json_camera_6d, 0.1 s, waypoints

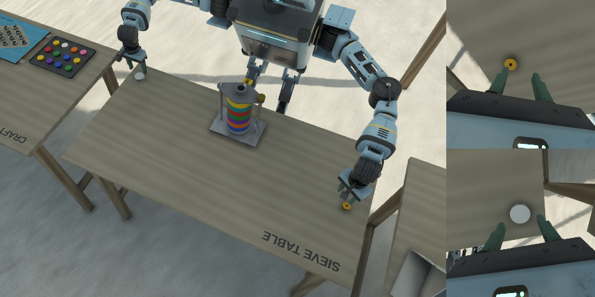R -411 -384 1621, -1 52 85, -91 -36 21, 66. L 464 176 1266, 0 52 85, -53 -72 44, 49. Base. Camera 1241, 1 -52 -85
{"right": {"position": [-0.411, -0.384, 1.621], "rotation": [-0.414, 0.776, -0.476, -0.910, -0.357, 0.209], "gripper": 0.066}, "left": {"position": [0.464, 0.176, 1.266], "rotation": [-0.848, 0.452, -0.277, -0.530, -0.725, 0.440], "gripper": 0.049}, "base": [0.000, 0.000, 0.000]}

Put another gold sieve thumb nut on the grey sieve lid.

{"right": {"position": [-0.411, -0.384, 1.620], "rotation": [-0.413, 0.777, -0.475, -0.911, -0.355, 0.211], "gripper": 0.066}, "left": {"position": [0.484, 0.203, 1.274], "rotation": [-0.761, 0.551, -0.342, -0.649, -0.650, 0.397], "gripper": 0.049}, "base": [0.000, 0.000, 0.000]}
